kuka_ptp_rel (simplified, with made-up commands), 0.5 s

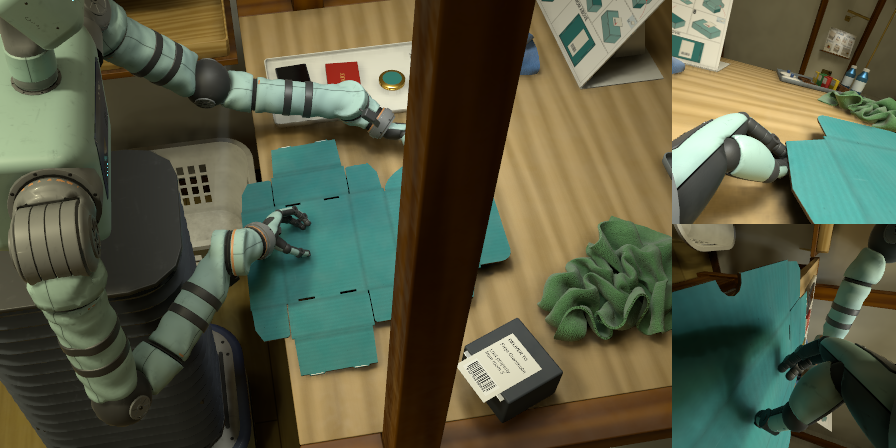R joints 6 20 -42 119 21 -51 -37, 389 -20 826, 75 -1 -66, 7 100 7, 49, tips 12 9 104, 18 70 105, 3 70 105. L joints 41 13 -8 48 86 -34 14, 658 112 821, 20 -85 -49, -97 -23 0, 0, tips 10 -40 103, 17 -41 105, 3 -44 105. Torso joints 274. Base. Camera 309 -953 2082, 9 60 -79, 99 -17 -1

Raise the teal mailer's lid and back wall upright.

R: PTP_REL {A1 -0.49, A2 -0.20, A3 -0.59, A4 -3.02, A5 -2.19, A6 3.73, A7 -0.90}
R: GRIP(49.1)
L: PTP_REL {A1 0.24, A2 -0.08, A3 0.14, A4 -0.50, A5 0.29, A6 -0.04, A7 -0.42}
L: SET_thumb({thumb_x 3.2, thumb_y -12.5, thumb_z -12.7})
L: SET_index({index_x -1.9, index_y 10.1, index_z -7.6})
L: SET_middle({middle_x 0.5, middle_y 5.6, middle_z -3.0})
